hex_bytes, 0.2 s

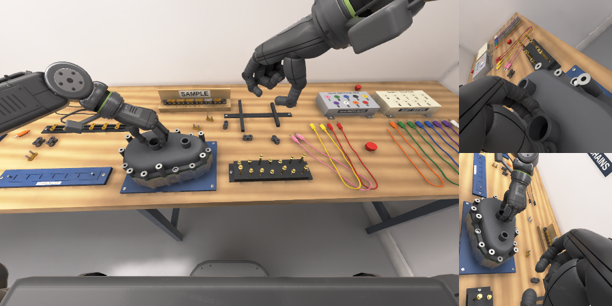R 62 168 233, 0 100 0, -79 0 61, 13, tips 14 21 90, 14 57 91, 5 37 62, -8 34 56, -18 32 50. L -206 356 306, 7 100 0, -100 7 -4, 27, tips 13 -19 104, 19 -59 105, 5 -58 105, -8 -37 47, -18 -35 43. Base. Head 0 53. Camera 1350, 0 80 60, 100 0 0

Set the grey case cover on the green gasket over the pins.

800800800800800800D68800800800800800800800800800800800800800800800800800800800800800D907F681A80A8067ED8088017E9803800800800800800800800800800800800
